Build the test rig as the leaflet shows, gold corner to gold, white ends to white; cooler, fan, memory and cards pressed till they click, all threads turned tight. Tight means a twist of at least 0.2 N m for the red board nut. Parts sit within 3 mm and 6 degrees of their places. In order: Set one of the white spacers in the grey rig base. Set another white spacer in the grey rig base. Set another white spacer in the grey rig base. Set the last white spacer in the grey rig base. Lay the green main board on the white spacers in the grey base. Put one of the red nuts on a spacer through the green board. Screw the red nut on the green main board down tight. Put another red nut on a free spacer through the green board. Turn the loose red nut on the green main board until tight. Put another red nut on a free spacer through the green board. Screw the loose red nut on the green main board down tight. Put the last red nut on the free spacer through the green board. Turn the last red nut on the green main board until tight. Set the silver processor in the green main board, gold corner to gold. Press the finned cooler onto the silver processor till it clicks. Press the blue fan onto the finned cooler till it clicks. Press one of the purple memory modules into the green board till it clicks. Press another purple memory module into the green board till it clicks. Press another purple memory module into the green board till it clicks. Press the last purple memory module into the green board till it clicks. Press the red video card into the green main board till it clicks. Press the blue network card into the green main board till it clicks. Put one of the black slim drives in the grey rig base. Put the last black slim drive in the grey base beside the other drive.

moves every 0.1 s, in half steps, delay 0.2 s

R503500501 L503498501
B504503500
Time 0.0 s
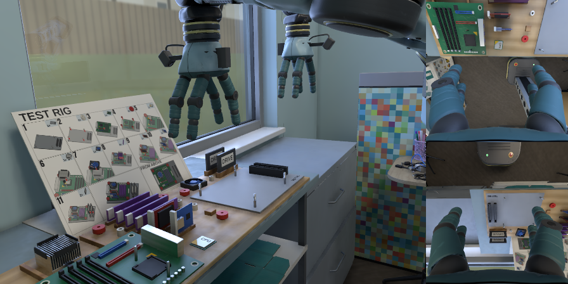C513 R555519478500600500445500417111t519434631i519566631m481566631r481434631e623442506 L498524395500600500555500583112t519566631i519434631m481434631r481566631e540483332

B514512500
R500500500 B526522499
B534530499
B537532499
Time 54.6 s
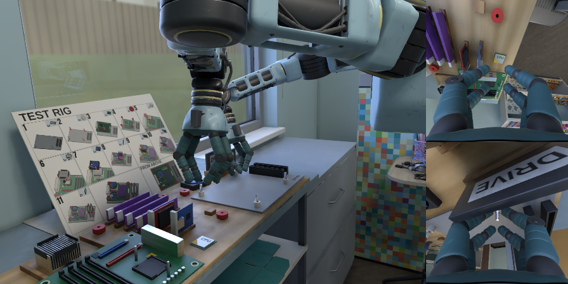C513 R515575490521593469583500556010t519487631i519514631m481509629r481490629e577501516 L494552408490597478591500459023t518520631i519481631m481481631r481519631e502482346

hold
Rt500502499i500496499
Rt500501500i500499500
Rt500499500i500501500m500501500r500499500
Rt500497500i500503500m500503500r500497500
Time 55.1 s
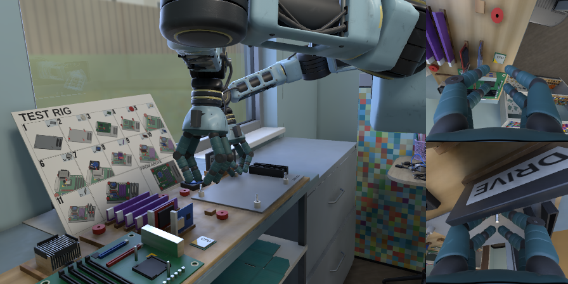C513 R515576491521593469583500556010t519487631i519514631m481509629r481490629e577502516 L494552408490597478591500459023t518520631i519481631m481481631r481519631e502482346

R502500499t500495500i500505500m500506500r500494500
Rr500495500
hold
Ri500502500
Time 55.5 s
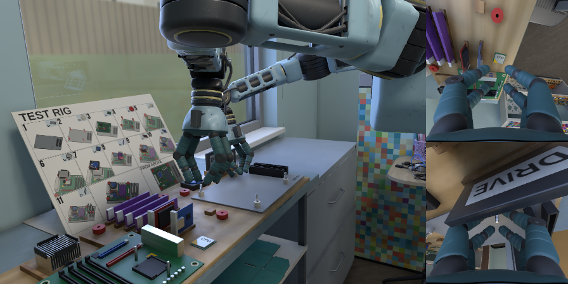C513 R515576490521593469583500556017t519484631i519517631m481512629r481487629e577502516 L494552408490597478591500459023t518520631i519481631m481481631r481519631e502482346

hold
hold
R504486500t500499500 L498504494502488499500t500501500i500499500m500499500r500501500
R504468500 L492510486506472498500
R508438508m500502501r500499501 L480520474512446497500
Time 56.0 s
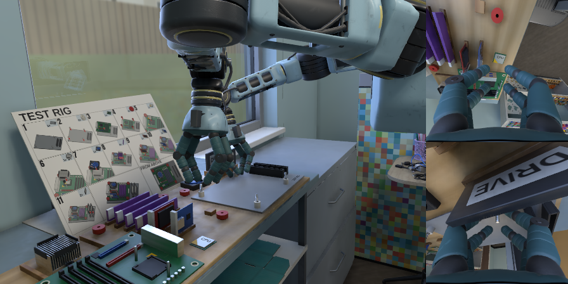C513 R515575490521593469583500556021t519482631i519519631m481515629r481485629e577501516 L494552408491597478592500461023t518520631i519480631m481481631r481519631e502482346

R514416518m500503501r500497501 L472528464518424497500r500501500
R530410542m500504501 L466536454522408500500
R546418563m500503501r500497501 L464538450523400503500
R558430582e560456551 L464540450522398506500
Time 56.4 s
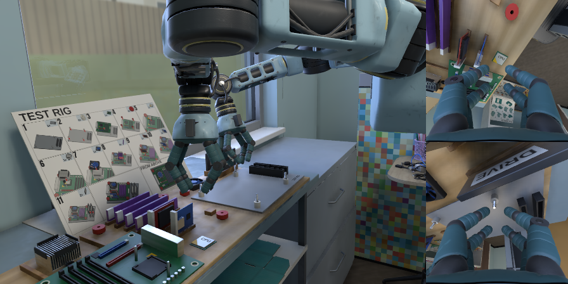C513 R517564493520593469583500556022t519481631i519519631m481517630r481483630e580495520 L489556403500599485600500497025t518521631i519480631m481480631r481520631e505486338

R560442588t500499500 L464540450524396510500
R552456574 L465540452521398513500
R539470553 L467538453519402514500
R523484529 L473532461514420514500
